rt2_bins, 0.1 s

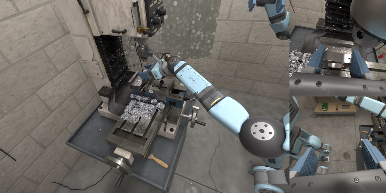R 434 -218 1292, -10 92 -39, 98 16 10, 94. L 887 98 1089, 93 0 -37, 0 -100 0, 53. Camera 563 650 1540, 39 -60 -70, -90 -42 -13

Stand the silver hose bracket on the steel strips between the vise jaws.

0 128 128 128 128 128 128 0 128 128 126 128 128 128 160
